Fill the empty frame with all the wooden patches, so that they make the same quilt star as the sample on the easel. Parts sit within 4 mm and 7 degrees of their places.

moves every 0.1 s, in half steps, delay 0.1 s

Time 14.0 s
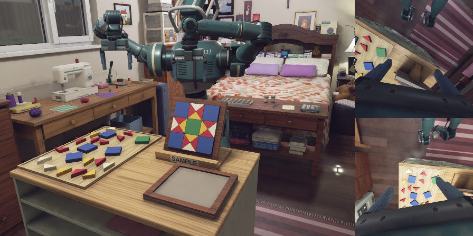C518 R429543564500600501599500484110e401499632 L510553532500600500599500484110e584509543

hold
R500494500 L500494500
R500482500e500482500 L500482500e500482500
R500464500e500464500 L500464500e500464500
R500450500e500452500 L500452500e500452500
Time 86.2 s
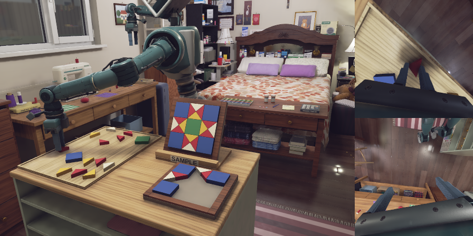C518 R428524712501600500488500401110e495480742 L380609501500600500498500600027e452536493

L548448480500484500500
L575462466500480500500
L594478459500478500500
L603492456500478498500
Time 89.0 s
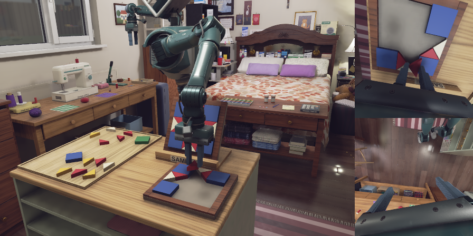C518 R428524712501600500488500401110e495480742 L510604444500600501412500547027e528504502

L502504500
hold
hold
L502504498
L502508498
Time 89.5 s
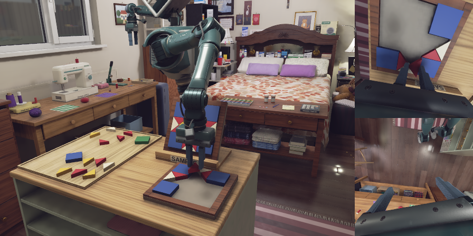C518 R428524712501600500488500401110e495480742 L510605444500600500411500545027e527505502

L500516500
L500520500
L500514502
L499506504
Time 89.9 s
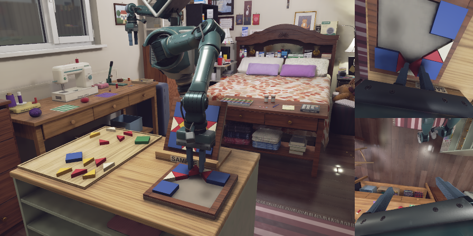C518 R428524712501600500488500401110e495480742 L510607444500600501411500545027e527507501

L499502506
L499502504e506506503
L500502500
L500502500500500500510
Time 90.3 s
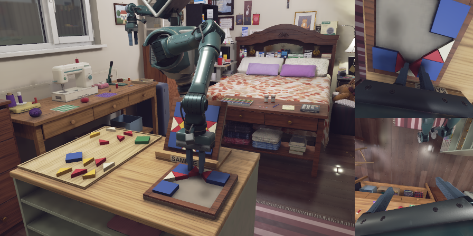C518 R428524712501600500488500401110e495480742 L510609445500600500411500545027e528507501

L500500500500500500507
hold
hold
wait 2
L492484501
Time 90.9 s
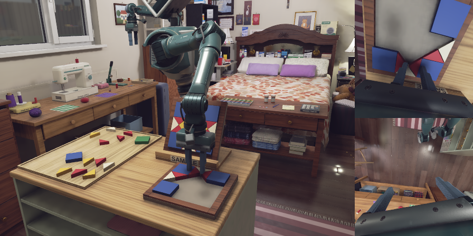C518 R428524712501600500488500401110e495481742 L510609445500600501411500545034e528508502

L480470501500502500503
L455468505500504500500
L425478510500506500500
L403490512500506500500
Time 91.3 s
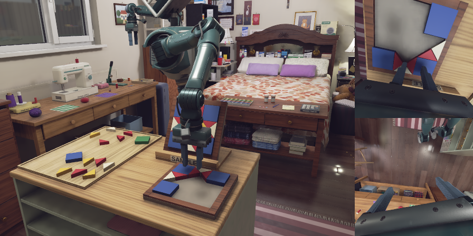C518 R428524712501600500488500401110e495481742 L506604445500600500411500546037e526504502

L391496512500506500500
L386498514500506500500e452496474
L386500514500508500500
L386500514500508502500
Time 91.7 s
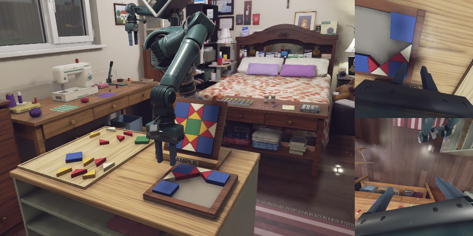C518 R428524712501600500488500401110e495481742 L487603448501600500413500550037e517501497

L388500514500506500500
L387500512500506500500
L387500512500506500500e445524477
L387500512500506502500
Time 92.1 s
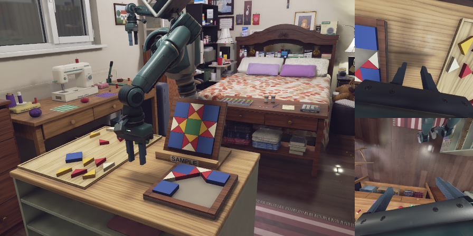C518 R428524712501600500488500401110e495481742 L461603451501600500416500555037e504502491

L386500514500508502500
L389500512500508500500
L386500514500506500500
L386500514500506500500
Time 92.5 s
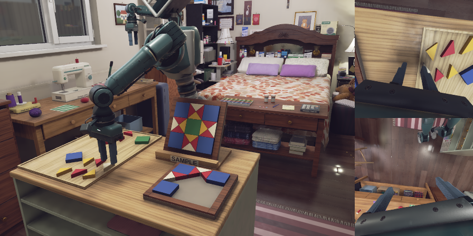C518 R428524712501600500488500401110e495480742 L437603454500600500419500559037e492508487

L386502514500506500500
L391502512500506500500
L397506511500508502500
L413512510498508502500
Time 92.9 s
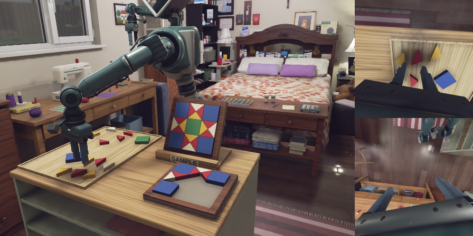C518 R428524712501600500488500401110e495480742 L414603456501600501422500562037e476519486

L432520509498506500500
L457522505500504500500
L477522502500504502500
L494514499
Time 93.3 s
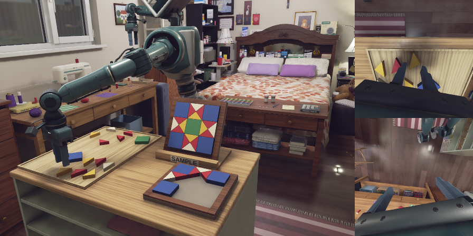C518 R428524712501600500488500401110e495480742 L399606458501600501425500566037e464528488

hold
hold
hold
L500510500
L500520500500498500500
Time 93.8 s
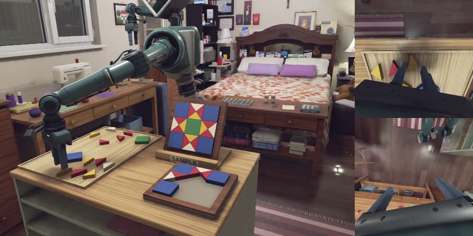C518 R428524712501600500488500401110e495480742 L398608458500600500425500567037e463529488

L500520500
L500510500500498500485
L500504500
L500504500
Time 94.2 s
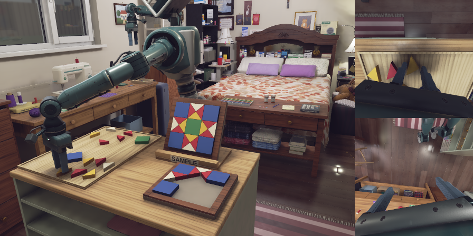C518 R428524712501600500488500401110e495480742 L398611458500600500425500566036e462530489

hold
hold
L500484500500500500494
L504464499500502500500
